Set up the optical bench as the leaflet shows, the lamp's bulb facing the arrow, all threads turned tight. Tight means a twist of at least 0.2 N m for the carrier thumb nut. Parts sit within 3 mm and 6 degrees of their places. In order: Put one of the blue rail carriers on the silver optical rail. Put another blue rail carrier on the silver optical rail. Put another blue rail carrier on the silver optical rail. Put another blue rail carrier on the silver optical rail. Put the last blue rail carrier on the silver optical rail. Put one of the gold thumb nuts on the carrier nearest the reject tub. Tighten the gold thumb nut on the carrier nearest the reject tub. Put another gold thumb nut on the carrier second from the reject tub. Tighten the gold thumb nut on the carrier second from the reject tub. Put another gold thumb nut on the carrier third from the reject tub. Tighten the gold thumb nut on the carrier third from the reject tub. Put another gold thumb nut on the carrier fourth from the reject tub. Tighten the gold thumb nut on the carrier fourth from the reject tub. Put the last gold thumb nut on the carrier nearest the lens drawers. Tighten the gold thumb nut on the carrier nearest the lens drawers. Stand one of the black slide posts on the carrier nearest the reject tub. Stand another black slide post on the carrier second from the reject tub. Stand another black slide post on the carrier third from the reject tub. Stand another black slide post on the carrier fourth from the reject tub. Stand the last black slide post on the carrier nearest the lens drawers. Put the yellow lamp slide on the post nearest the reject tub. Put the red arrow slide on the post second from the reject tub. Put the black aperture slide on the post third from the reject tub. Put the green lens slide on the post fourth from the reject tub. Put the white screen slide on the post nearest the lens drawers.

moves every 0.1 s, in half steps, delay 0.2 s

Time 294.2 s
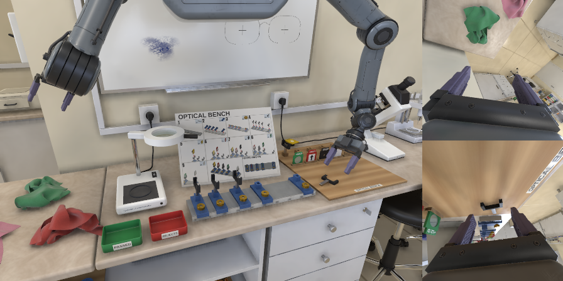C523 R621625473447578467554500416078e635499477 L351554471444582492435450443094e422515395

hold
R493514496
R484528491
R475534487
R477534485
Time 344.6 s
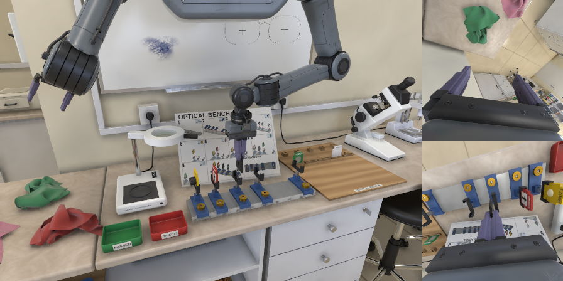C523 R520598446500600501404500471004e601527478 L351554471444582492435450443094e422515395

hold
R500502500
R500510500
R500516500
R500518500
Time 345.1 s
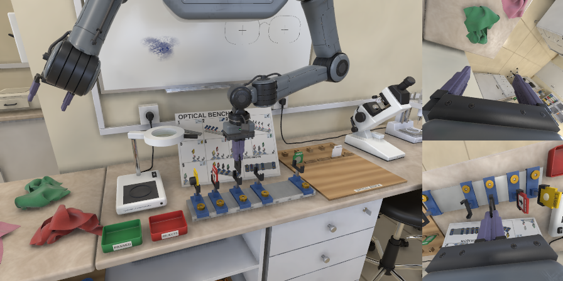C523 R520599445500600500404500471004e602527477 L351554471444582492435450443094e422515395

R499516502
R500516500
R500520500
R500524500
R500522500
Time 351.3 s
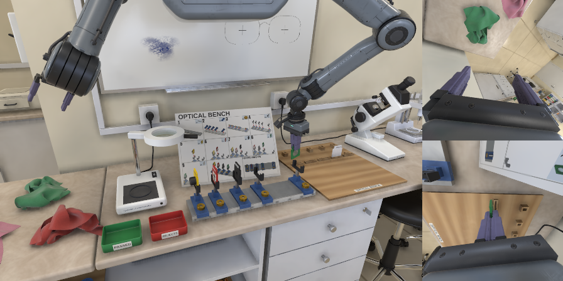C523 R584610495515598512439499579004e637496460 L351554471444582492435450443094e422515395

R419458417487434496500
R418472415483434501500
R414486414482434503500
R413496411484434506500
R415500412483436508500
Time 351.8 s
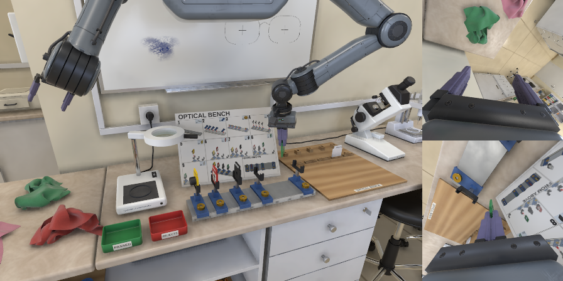C523 R562598473511599510404508528004e633502470 L351554471444582492435450443094e422515395

R421500413485440508500
R438500431489454509500
R459500455492470506500
R480498474495484503500
hold
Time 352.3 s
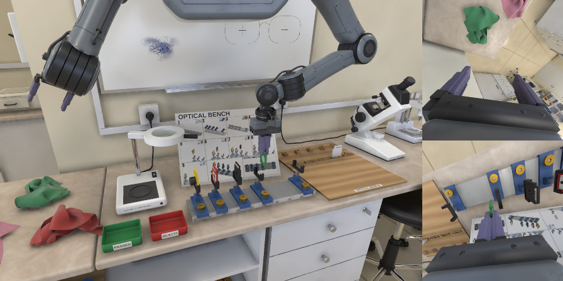C523 R541598454501600501403501475004e620514479 L351554471444582492435450443094e422515395

hold
hold
R501510498
R500518500
R500518500
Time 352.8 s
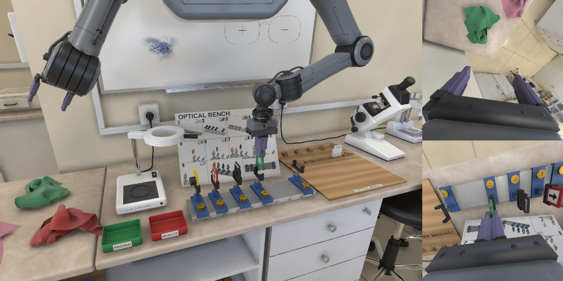C523 R540598451500600500404500471004e620515478 L351554471444582492435450443094e422515395

R499516502
R500518500
R500520500
R500522500e498504491
R500522500e496504493
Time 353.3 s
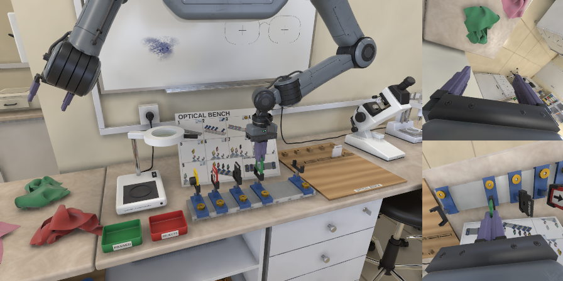C523 R540604451500600500404500471004e620516474 L351554471444582492435450443094e422515395

R500514500e498502493
Re501500496
hold
hold
R500502500500500500520
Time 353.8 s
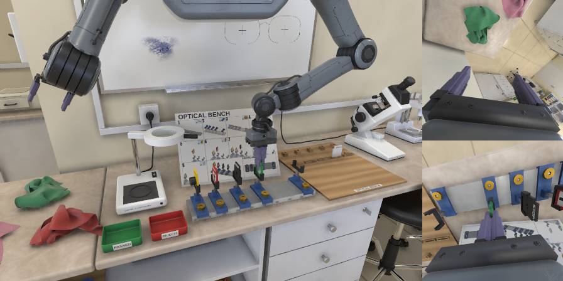C523 R540607451500600500404500471004e619516473 L351554471444582492435450443094e422515395

hold
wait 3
R500502500
hold
hold
R500496500
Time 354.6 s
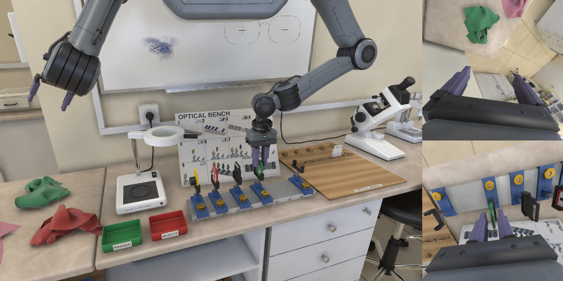C523 R540607451500600500404500471024e619516473 L351554471444582492435450443094e422515395

R500478500
R505458504500502500500
R528452518500514500500
R554460536500526500500e562442486
R580478554500534500500e577420472
R596492566500538500500e575408476
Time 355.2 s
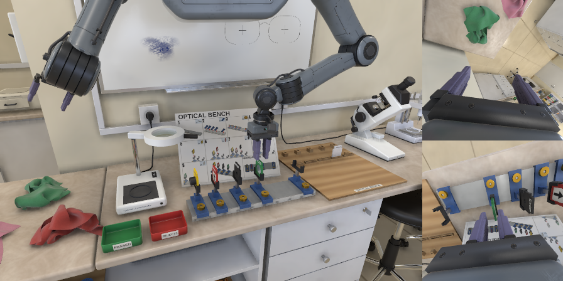C523 R544599454500600500402500478024e627509474 L351554471444582492435450443094e422515395

R606498574500542500500e564406487
R610500575500544500500
R610502573498544499500
R610500575498544499500
R609500577500544500500
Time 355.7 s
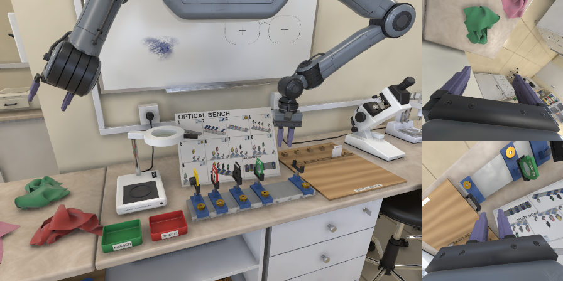C523 R572597473500600500401500517024e643484472 L351554471444582492435450443094e422515395

R608500574500544500500
R608500574500544500500
R609502577500544500500
R608506574500544500500
R606514574500544500504
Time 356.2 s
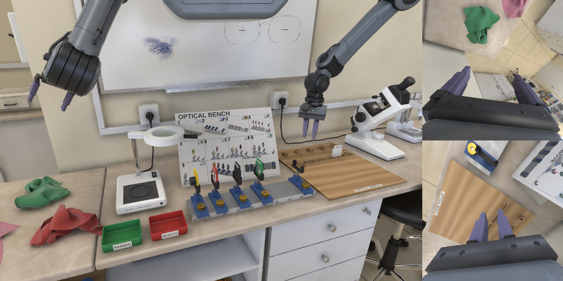C523 R603597493500600500417500556024e648466477 L351554471444582492435450443094e422515395

R604530573501546498500
R599544569501546498500
R594558566502544501500
R588564558500540500500
R568554546501532498500
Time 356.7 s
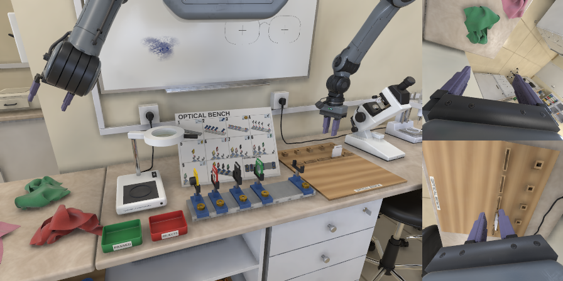C523 R632605513500600500449500586028e647472479 L351554471444582492435450443094e422515395

R547538532501524498500
R527522516
hold
R500500500500500500500
hold
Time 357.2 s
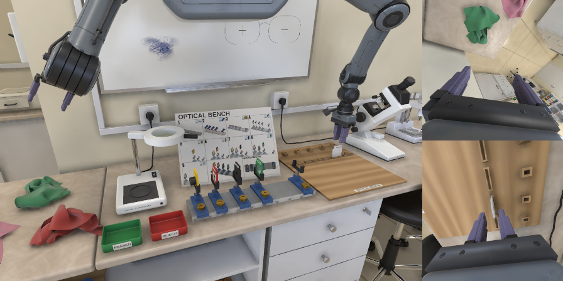C523 R646616522500600500469500595028e642484480 L351554471444582492435450443094e422515395

hold
R500524500
R500546500
R498548501
R499536502
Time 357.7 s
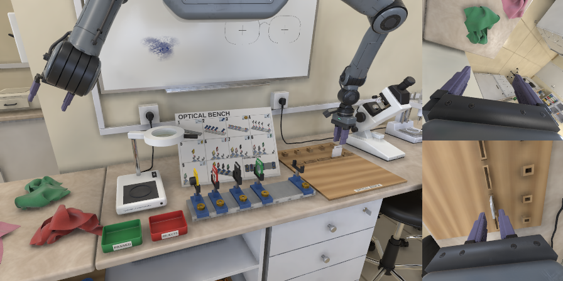C523 R646621521499600499469500595028e640489481 L351554471444582492435450443094e422515395

R502520501
hold
hold
R500498500501500498472
hold
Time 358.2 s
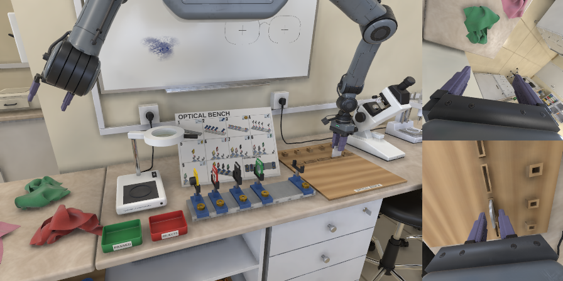C523 R646626522500600500469500595028e637493482 L351554471444582492435450443094e422515395

R500500500
hold
hold
hold
hold
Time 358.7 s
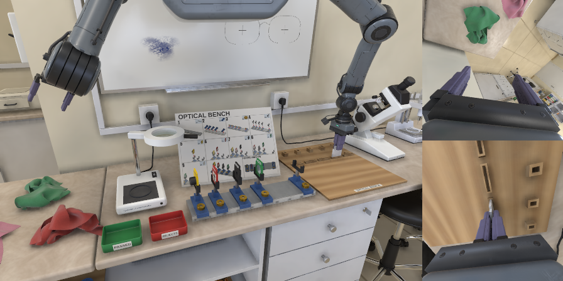C523 R646626522500600500469500595005e637493482 L351554471444582492435450443094e422515395

hold
R499478498500498500500e514474502
R492456492500492500500
R467446470499474502500
R439444445499456502500
R421442428499444502500
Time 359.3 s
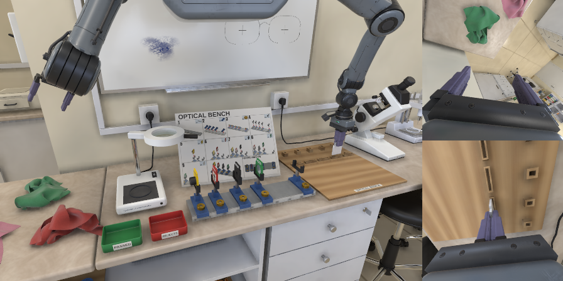C523 R642618519501600500460500592004e642484480 L351554471444582492435450443094e422515395

R416440422500438500500
R412440421500436500500
R409446418499434502500
R407462416499434502500
R404476413499436502500
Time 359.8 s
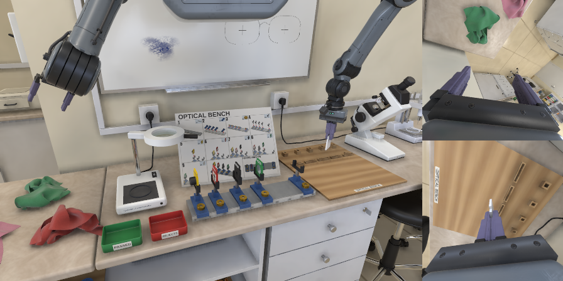C523 R619602498501600500416500554004e648465477 L351554471444582492435450443094e422515395

R400488412498438499500
R400498412500438500500
R402502412500438500500
R409500416500440500500
R427500434500454500500
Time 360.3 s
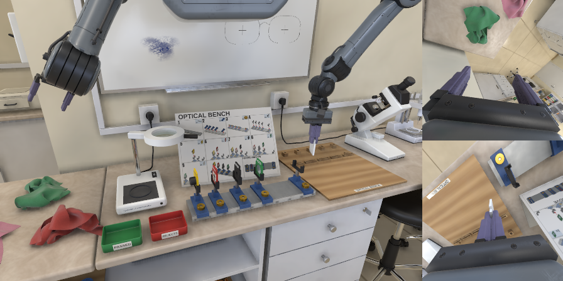C523 R592598474500600500400500497004e647472473 L351554471444582492435450443094e422515395

R450500455500468500500
R475500476500482500500
hold
hold
hold
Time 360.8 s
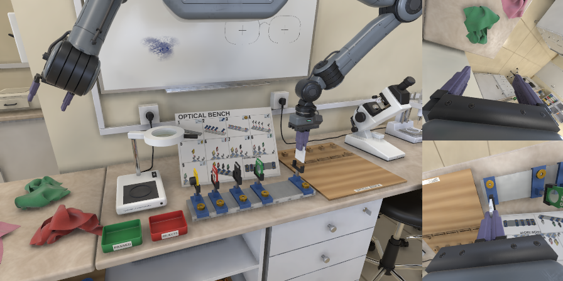C523 R580598463500600500405500470004e645481468 L351554471444582492435450443094e422515395

hold
hold
hold
R501500502
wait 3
R500508500
R498518501
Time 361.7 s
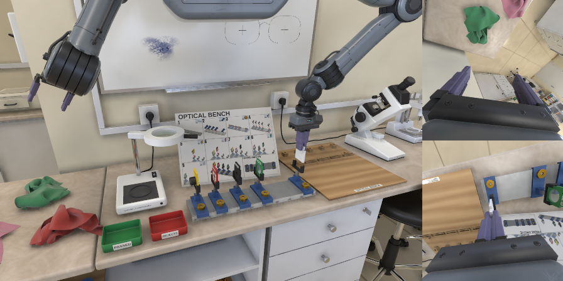C523 R580598464500600500404500471004e645481469 L351554471444582492435450443094e422515395

R498518501
R500516500
R502518501
R500520500
R498522501
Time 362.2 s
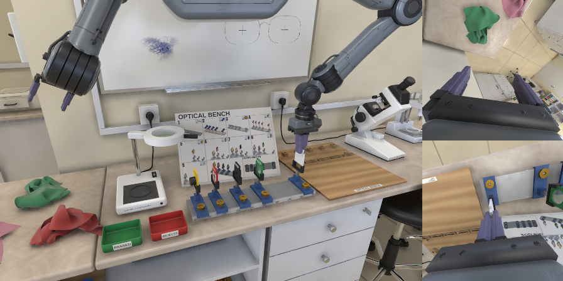C523 R580603464501600500404501471004e644484468 L351554471444582492435450443094e422515395

R500522500
R500514500
hold
hold
R500502500500500500520
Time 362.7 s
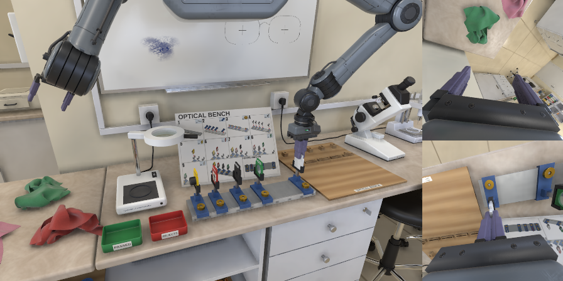C523 R580607464500600500404500470004e642487467 L351554471444582492435450443094e422515395

hold
hold
hold
R500500500
hold
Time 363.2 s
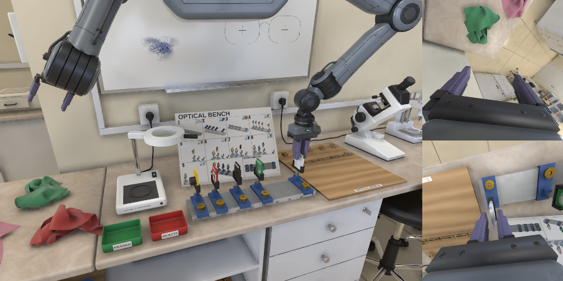C523 R580607464500600500404500470024e642487467 L351554471444582492435450443094e422515395

R500490500
R500470500
R505452489
R510444472
R518444445500500500536
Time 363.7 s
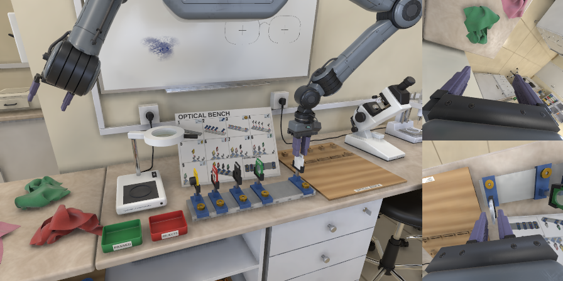C523 R580601463500600500404500470024e644483468 L351554471444582492435450443094e422515395

R525450420
R528464414
R523482434
R513494460
R505500483
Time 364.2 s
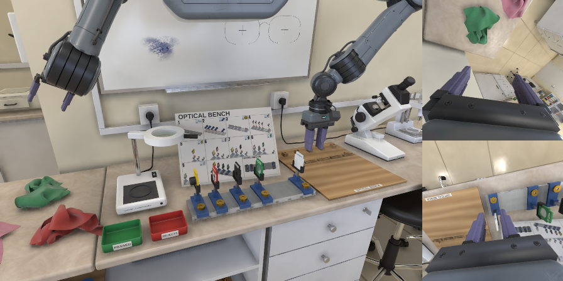C523 R586590445500600500404500471048e647474464 L351554471444582492435450443094e422515395

hold
hold
hold
hold
hold
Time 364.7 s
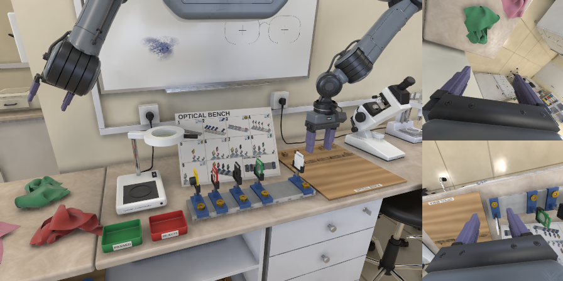C523 R586590443500600500404500470060e647475463 L351554471444582492435450443094e422515395

hold
hold
hold
hold
hold
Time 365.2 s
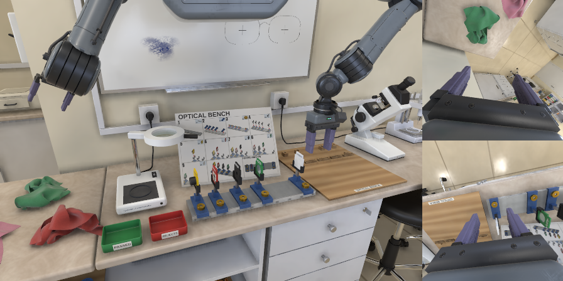C523 R586590443500600500404500470060e647475463 L351554471444582492435450443094e422515395

done
